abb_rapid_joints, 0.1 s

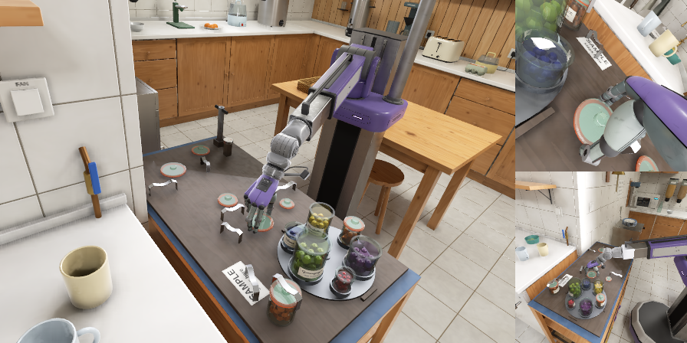R joints -9 76 137 -2 -40 3, 752 122 36, 0 0 -100, 99 12 0, 76, tips 15 0 122, 24 90 123, 6 91 123, -8 29 69, -16 30 60. Torso joints 702. Base. Camera 1367 521 674, -69 -49 -54, -63 77 11
MoveAbsJ [-8.9,76.5,137.2,-2.1,-39.5,3.3], vmax, fine, tool0;
g_MoveTo 75.5;
Set_thumb [15.1,-0.3,122.3];
Set_index [23.9,89.8,122.8];
Set_middle [6.2,90.6,123.2];
Set_ring [-8.1,28.7,69.3];
Set_little [-16.4,30.2,59.7];
Set_torso [702.3];
Set_base [0.0,0.0,0.0];

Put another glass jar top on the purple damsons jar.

MoveAbsJ [-8.9,80.1,129.6,-2.0,-43.1,3.0], vmax, fine, tool0;
g_MoveTo 60.8;
Set_thumb [15.8,15.5,122.7];
Set_index [23.0,82.2,123.7];
Set_middle [6.3,85.3,123.1];
Set_ring [-8.1,27.9,66.1];
Set_little [-16.2,29.9,58.0];
